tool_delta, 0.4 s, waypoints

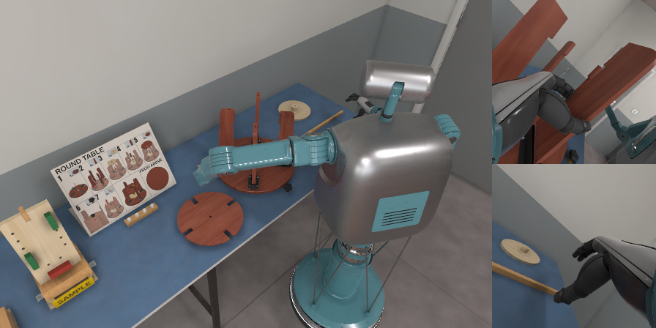R 557 1079 1523, -35 74 57, -32 -67 67, 84, tips 15 -3 124, 21 96 126, 4 96 125. L 46 1030 1107, 100 0 -6, -6 10 -99, 60, tips 15 -9 125, 21 -84 125, 4 -85 125. Base. Camera 1216, 1 70 72, 100 -2 0

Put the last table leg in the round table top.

R500500500t500500500i500501500 L495507500500499500485t501468494i500521497m500513498 B500500500
